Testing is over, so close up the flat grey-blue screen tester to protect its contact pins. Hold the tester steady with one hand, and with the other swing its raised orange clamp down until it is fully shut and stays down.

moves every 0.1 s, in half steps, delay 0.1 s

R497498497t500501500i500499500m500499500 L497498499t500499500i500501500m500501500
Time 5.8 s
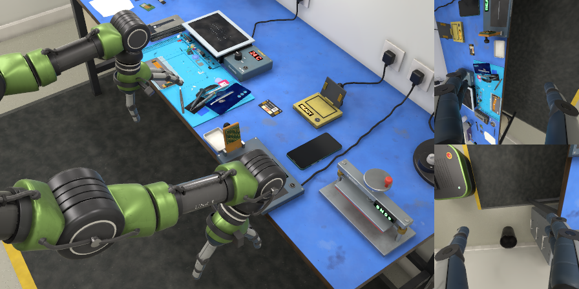C548 R499741385500600500582500557126t500425646i512574647m488574647e445655352 L452730494539588527428548450126t500575645i512426647m488426647e372667439

R497498503504504499500t500509500i500491500m500491500 L497498499501502496500t500491500i500509500m500509500
R496500512512510498500t500512500i500488500m500488500 L497500499500504489500t500488500i500512500m500512500
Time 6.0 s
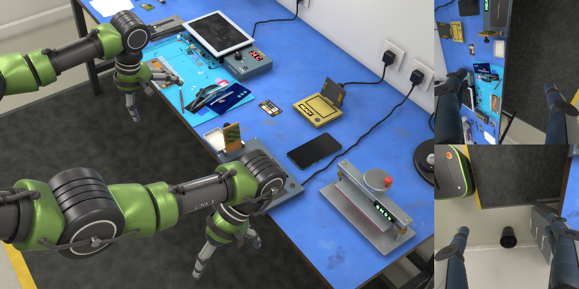C548 R499741385500600500582500557126t500426646i512573647m488573647e445655352 L452730494539588527428548450126t500574646i512427647m488427647e372667439

R495500521520520495500t500511499i500489499m500489499 L498502501502506480500t500489500i500511500m500511500
R495502529528528494500t500510499i500490499m500490499 L496504501501508474500t500489500i500511500m500511500
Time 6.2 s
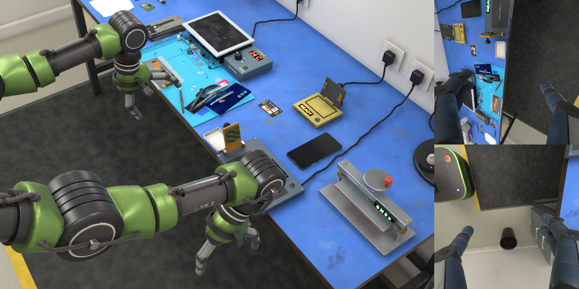C548 R499741386500600503584498554111t500435646i512563647m488563647e444655351 L452730494542587527429550451112t500565646i512436647m488436647e371667439

R496502537531532493500t500511500i500489500m500489500 L496504501502510470500t500489500i500511500m500511500
R498504541535534492500t500512500i500488500m500488500 L494504502501510468500t500489500i500511500m500511500
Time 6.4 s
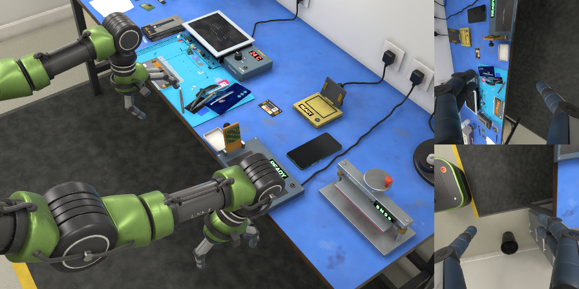C548 R499742389503599511588492546099t500441645i512557646m488557646e442659349 L453730494549583526431556453100t500559646i512442647m488442647e368670438

R499504545535534492500t500512500i500488500m500488500 L497506503503510465500t500489500i500511500m500511500
R497506546535536492500t500512500i500488500m500488500 L497506503503510465500t500489500i500511500m500511500
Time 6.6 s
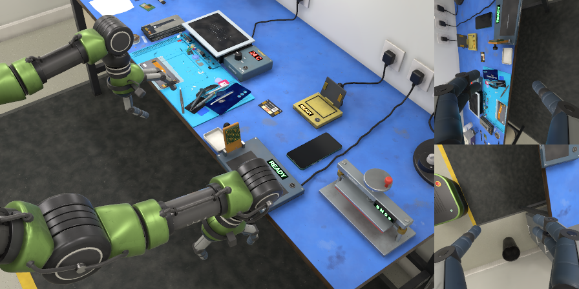C548 R499742393507598520592486536084t500449645i512550647m488550647e440663346 L453730495558578525436562455086t500552646i512449647m488449647e364673436

R498506547536534494500t500512500i500488500m500488500 L497506503503510465500t500489500i500511500m500511500
R497506546536534494500t500512500i500488500m500488500 L497506503503512465500t500489500i500511500m500511500
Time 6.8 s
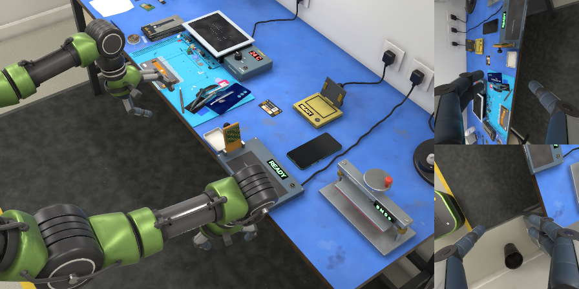C548 R499743397511595529595481525070t500456645i512543647m488543647e437666344 L453731495566572523441568457072t500545646i512456647m488456647e360676435

R498506547536534494500t500512500i500488500m500488500 L497506503501512466500t500489500i500512500m500512500
R498506549535536492500i500492500m500492500 L499506503501512466500t500488500i500512500m500512500
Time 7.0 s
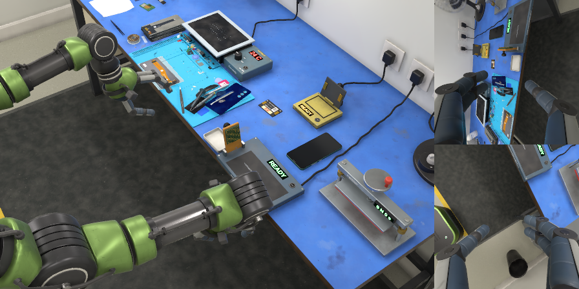C548 R499743402516592537596477514055t500463646i512536647m488536647e434669342 L453731495573564521446574460059t500539646i512462647m488462647e356678434

R497508552535536492500t500509498i500493499m500493499 L499506503503510467500t500488500i500512500m500512500
R497508552537536491500t500503500i500497500m500497500 L499508503503510467500t500495499i500504499m500504499
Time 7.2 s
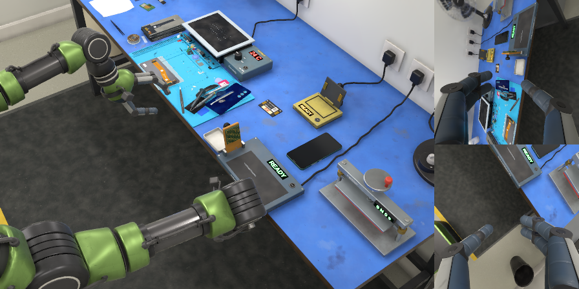C548 R499744406522587543597475501045t500469645i512531647m488531647e431672340 L453732496580557519453579462045t500531646i512469647m488469647e354679434

R498508554537534491500t500508498i500494499m500494499 L499508503503510465500t500484495i500512497m500512497
R496508554537534491500t500518495i500486497m500486497 L499508504501510466500t500496499i500503499m500503499
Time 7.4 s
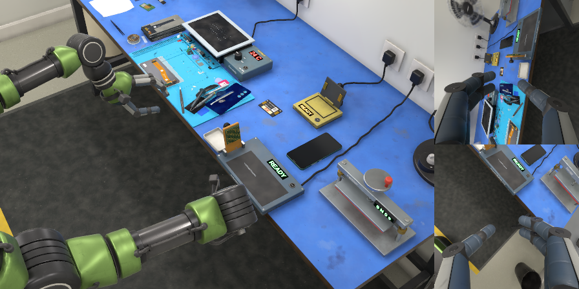C548 R500744411529582549596473488039t500472645i512528646m488528646e428675339 L453732496585549517459584464036t500527645i512474646m488474646e351680433

R497508556535534492500t500504500i500496500m500496500 L499510503501510466500t500487496i500510498m500510498
R495510557535536492500t500494502i500503501m500503501 L498508505503512467500t500504502i500498501m500498501
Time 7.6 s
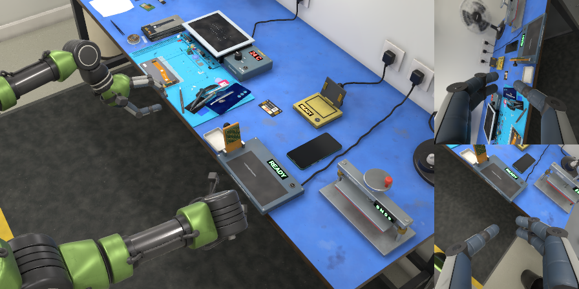C548 R500745416536576554593473476021t500482642i512521645m488521645e425677338 L454733496590540514467587465025t500520644i512478645m488478645e350681433

R497508558535536492500i500506502m500506502 L499508503503512465500i500498501m500498501
R496510561535534492500 L499508504503510465500
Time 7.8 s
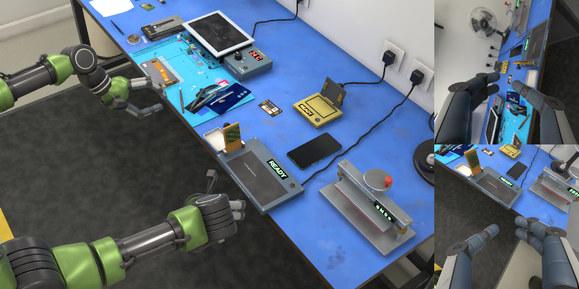C548 R500746422545568558588474461033t500475645i512525646m488525646e420679337 L454734497595529510476591467025t500521644i512479646m488479646e348681435

R497508563537534491500 L499508504501510466500
R497510563537534491500 L499508504501510468500
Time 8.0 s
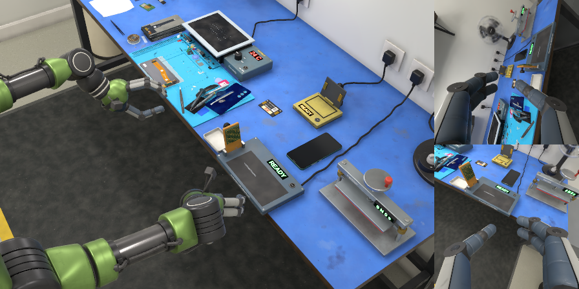C548 R500746426551563559585476453035t500473645i512525647m488525647e419680338 L454734497597521508482593468029t500523645i512478646m488478646e348681435

R497510556533532492500 L499508504502510470500
R497508550527528493500 L501506504501508474500
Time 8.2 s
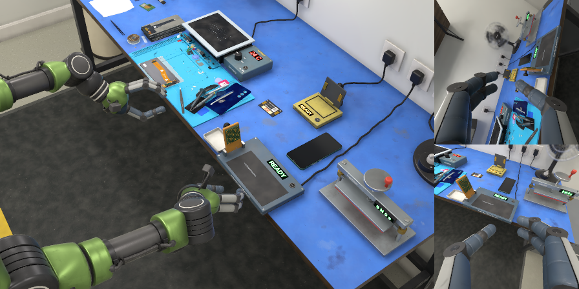C548 R500747432558555560579480442036t500473645i512526647m488526647e418680339 L454735497599512505490594468029t500524645i512477646m488477646e349680438

R497506535519520493500 L499504503502506482500
hold
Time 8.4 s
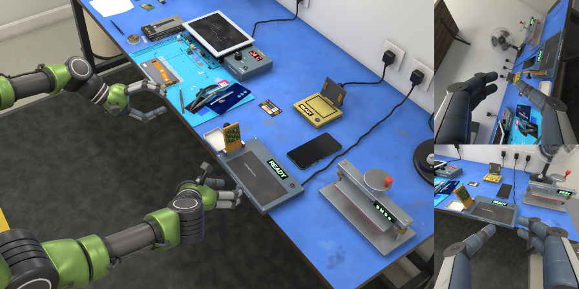C548 R500748436564549559574483435036t500473645i512526647m488526647e418679341 L455735498600505503497595469029t500524645i512477646m488477646e350678441

hold
L499498496499500498500
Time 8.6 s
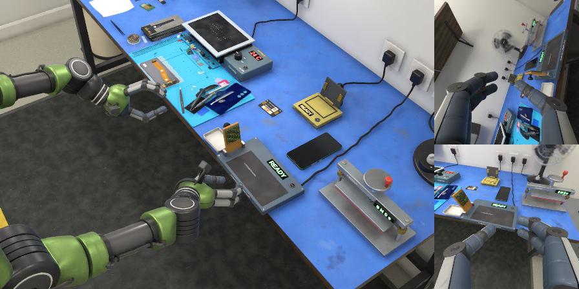C548 R500748437566547559572484432036t500473645i512526647m488526647e418679342 L455735498600502502499595469029t500524645i512477646m488477646e351676443

hold
hold
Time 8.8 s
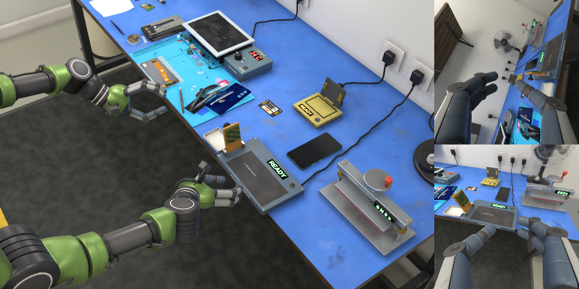C548 R500748437566547559571484432036t500473645i512526647m488526647e418679343 L455735498600502502499595469029t500524645i512477646m488477646e351676443

hold
hold
hold
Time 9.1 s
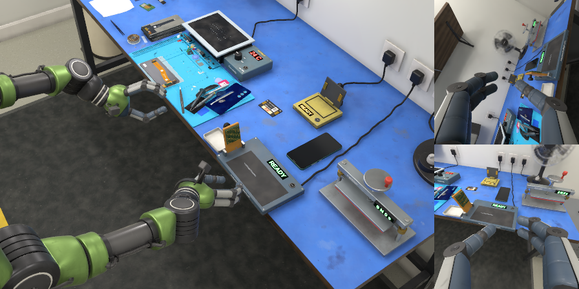C548 R500748437566547559572484432036t500473645i512526647m488526647e418679343 L455736498600501502499595469029t500524645i512477646m488477646e351676443

R497496497 L497496497
L496496495
R497496497
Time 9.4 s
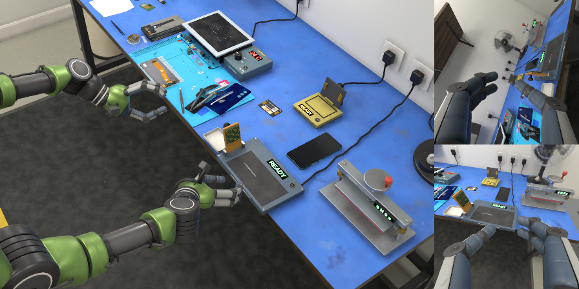C548 R500748437566547559572484432036t500473645i512526647m488526647e418679343 L455735498600501502499595469029t500524645i512477646m488477646e351676443

hold
hold
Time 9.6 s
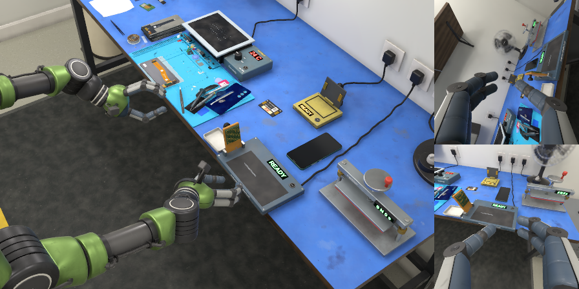C548 R500748437566547559572484432036t500473645i512526647m488526647e417679342 L454735498600502502499595469029t500524645i512477646m488477646e351677442

hold
L499496498
hold
Re499506498 Le499508498
hold
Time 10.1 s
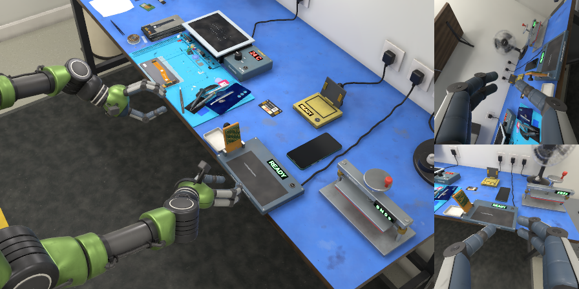C548 R500748437566547559572484432036t500473645i512526647m488526647e417679342 L454735498600501502499595469029t500524645i512477646m488477646e351677442

Re494518496 Le495520493
Re494522494 Le495524493
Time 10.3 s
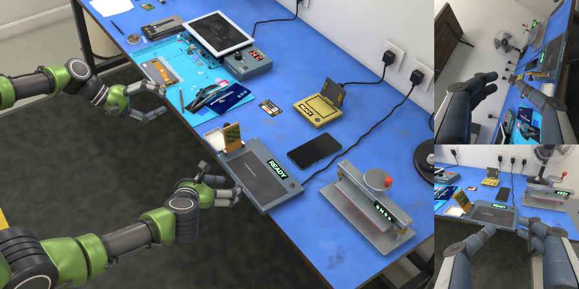C548 R500748437566547559572484432036t500473645i512526647m488526647e417680342 L454735497600502502499595469029t500524645i512477646m488477646e350678442

Re491528493 Le492530490
Re491530493 Le492532490
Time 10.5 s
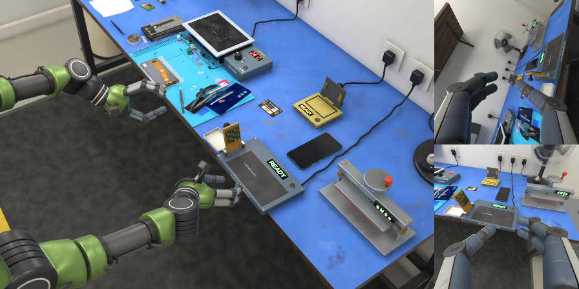C548 R500748437566547559572484432036t500473645i512526647m488526647e416683341 L454735498600502502499595469029t500524645i512477646m488477646e349681440

R499496498e491532493 Le492534490
Re491536493 L497496499e492536490
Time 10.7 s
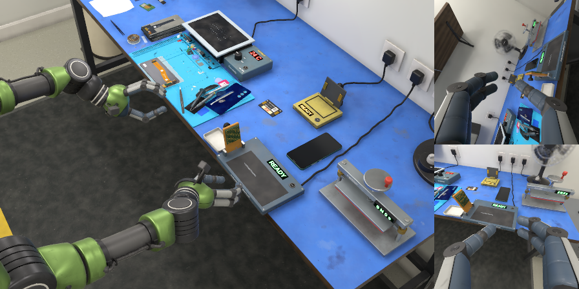C548 R500748437566547559572484432036t500473645i512526647m488526647e415684341 L454735497600502502499595469029t500524645i512477646m488477646e349682440

Re490540491 Le492540490
Re490542491 Le492544490
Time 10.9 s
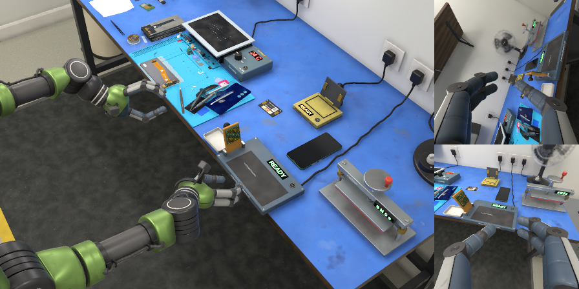C548 R500748437566547559572484432036t500473645i512526647m488526647e414687340 L454735498600502502499595469029t500524645i512477646m488477646e348686439

Re491546493 Le492546490
Re491548493 L499496498e493548492
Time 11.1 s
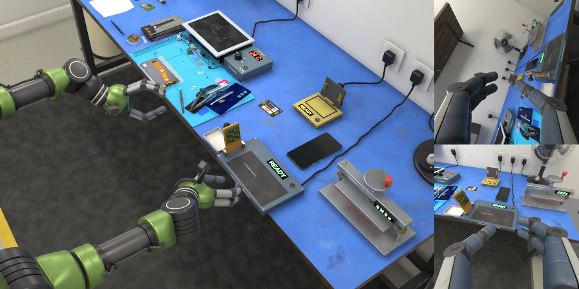C548 R500748437566547559572484432036t500473645i512526647m488526647e413691339 L454735498600502502499595469029t500524645i512477646m488477646e347689438

R497496499e491550493 Le495550491
Re491552493 Le495552491
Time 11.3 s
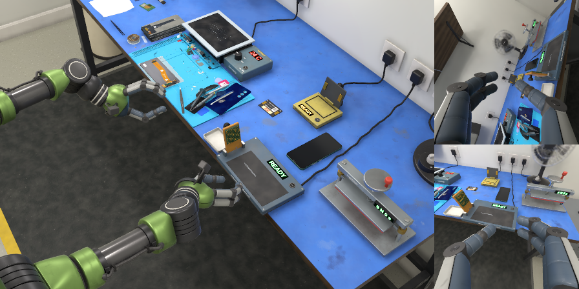C548 R500748437566547559572484432036t500473645i512526647m488526647e412695338 L454735498600502502499595469029t500524645i512477646m488477646e346693437

Re494552494 Le495554493
Re494554496 Le495554493
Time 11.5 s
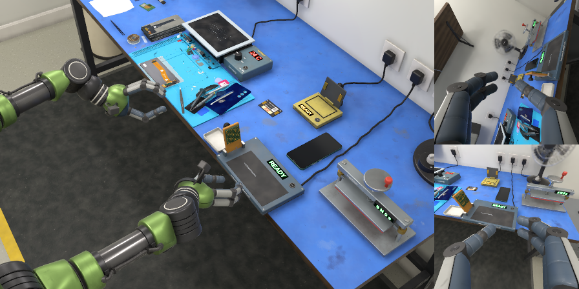C548 R500747437566547559572484432036t500473645i512526647m488526647e411699337 L454735498600502502499595469029t500524645i512477646m488477646e346698436

R499498498e497554497 Le496556495
Re497556497 Le497556497
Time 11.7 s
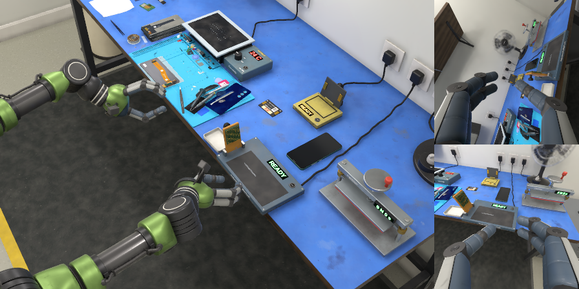C548 R500747437566547559572484432036t500473645i512526647m488526647e411704337 L454735498600502502499595469029t500524645i512477646m488477646e345702435

Re497556499 Le499556498
Re499556498 Le499556498
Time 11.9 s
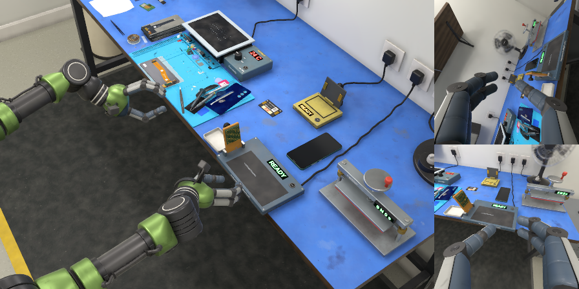C548 R500747437566547559572484432036t500473645i512526647m488526647e410709336 L454735498600502502499595469029t500524645i512477646m488477646e345707435

Re500554500 Le500554500
Re503552501 Le501554502
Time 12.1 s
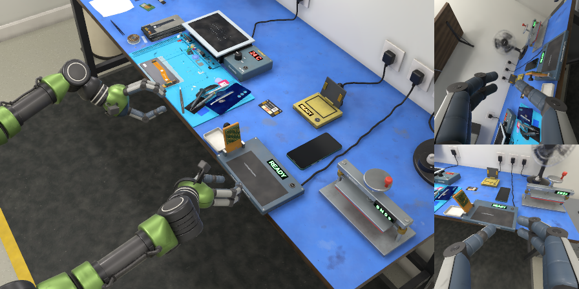C548 R500747437566547559572484432036t500473645i512526647m488526647e410713336 L454735498600502502499595469029t500524645i512477646m488477646e344712434

Re503552501 Le503552501
Re503552503 Le503552503
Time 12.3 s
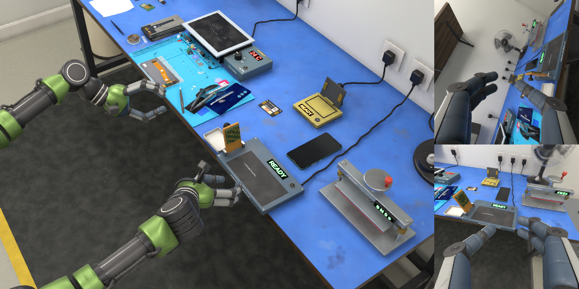C548 R500747437566547559572484432036t500473645i512526647m488526647e410718336 L454735498600502502499595469029t500524645i512477646m488477646e344717434

Re505552502 Le504552505
Re506552504 Le504552505
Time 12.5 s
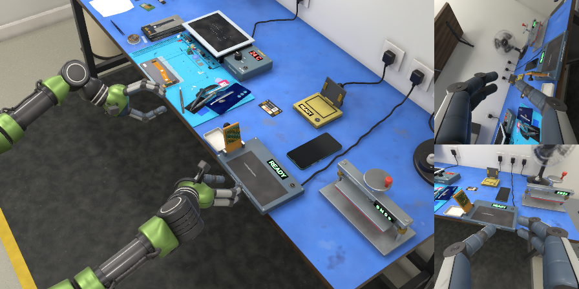C548 R500747437566547559572484432036t500473645i512526647m488526647e410722336 L454735498600502502499595469029t500524645i512477646m488477646e344721434

Re506552506 Le505552507
Re506552506 Le506552506
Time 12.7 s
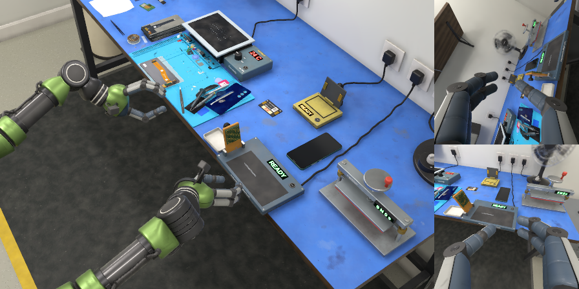C548 R500747437566547559572484432036t500473645i512526647m488526647e410727336 L454735498600502502499595469029t500524645i512477646m488477646e345725435

Re509550507 Le507550508
Re509548507 Le507548508
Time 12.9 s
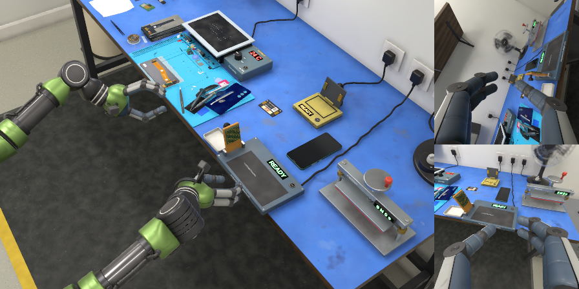C548 R500747437566547559572484432036t500473645i512526647m488526647e411731337 L454735498600502502499595469029t500524645i512477646m488477646e345730435

Re509546507 Le508546510
Re510546509 Le508546510
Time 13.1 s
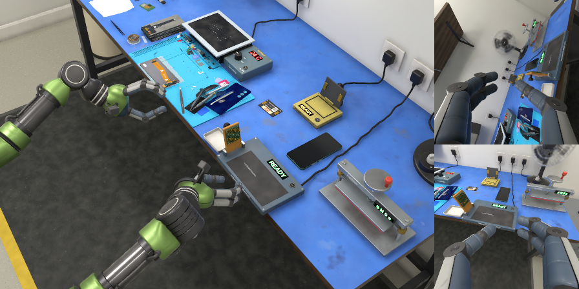C548 R500747437566547559572484432036t500473645i512526647m488526647e411736337 L454735498600502502499595469029t500524645i512477646m488477646e345734436

Re512546509 Le508546512
Re512546511 Le510546511
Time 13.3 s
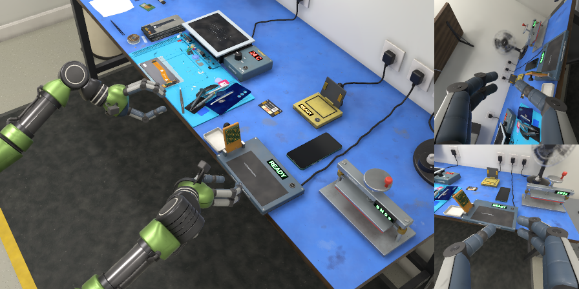C548 R500747437566547559572484432036t500473645i512526647m488526647e412739338 L454735498600502502499595469029t500524645i512477646m488477646e346738436

Re512546511 Le510546511
Re512546511 Le511544513
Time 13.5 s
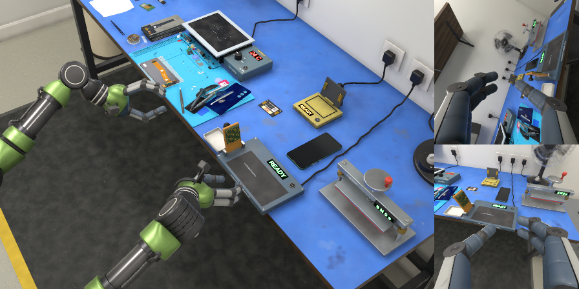C548 R500747437566547559572484432036t500473645i512526647m488526647e413743338 L454735498600502502499595469029t500524645i512477646m488477646e347742437

Re515544512 Le511544513
Re515544512 Le512544515
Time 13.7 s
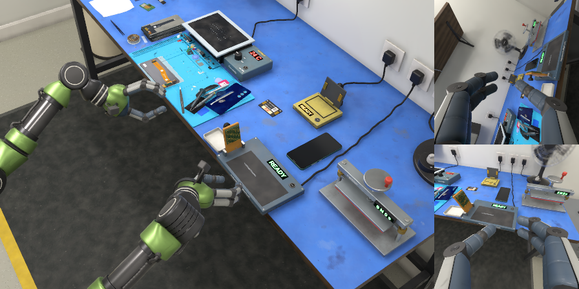C548 R500747437566547559572484432036t500473645i512526647m488526647e414747339 L454735498600502502499595469029t500524645i512477646m488477646e347746438

Re515544514 Le512544515
Re515542514 Le512542515
